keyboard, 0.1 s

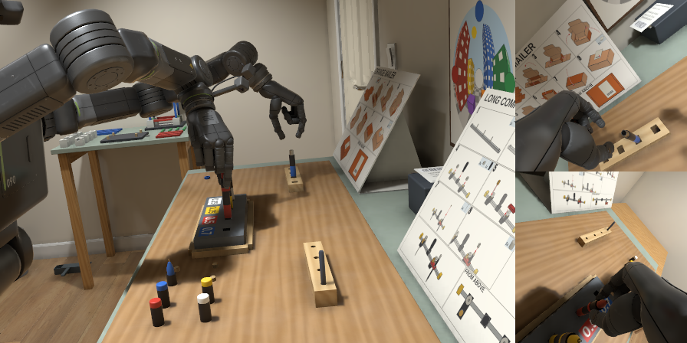R -90 251 970, 0 100 0, 35 0 -94, 5, tips 16 33 124, 16 60 126, 7 45 63, -10 42 56, -22 42 51. L 59 231 1291, 0 100 0, -100 0 0, 13, tips 15 -27 124, 15 -67 125, 7 -43 74, -10 -40 66, -21 -39 59. Base. Camera 371, -2 24 97, 100 10 0

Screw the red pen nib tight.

R> q12 z2 thumb 0 -2 0 index 0 1 0 L> x1
